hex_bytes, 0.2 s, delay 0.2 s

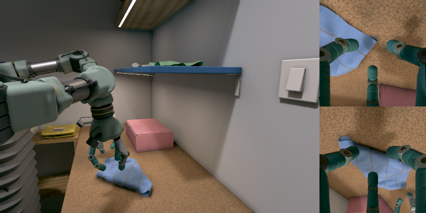R -135 266 554, 12 98 14, -80 1 60, 47, tips 0 -32 147, 27 16 146, -27 16 146. L -232 316 804, 2 100 -2, -89 3 45, 48, tips 0 32 146, 28 -16 147, -28 -16 147. Base. Camera 385, 0 17 99, 100 -1 0

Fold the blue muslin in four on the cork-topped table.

7637DF8DA81D83585BAF380080E80080080080080D7F58018B87687F07FF7F86E5AD38007F47FF800800800800800800800800800
